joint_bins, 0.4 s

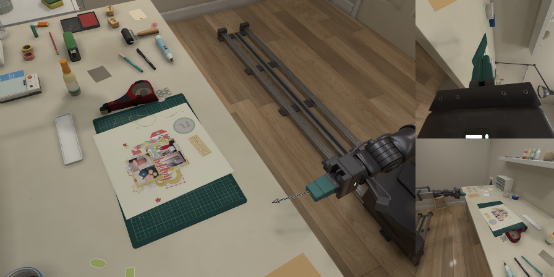R joints -2 83 83 -11 -11 101, 795 23 95, 98 0 -20, 20 0 98, 0. Torso joints 411. Base. Camera 1183 285 749, -27 -59 -76, -91 41 0

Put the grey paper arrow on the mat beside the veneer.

128 128 128 129 127 127 0 127 128 128 128
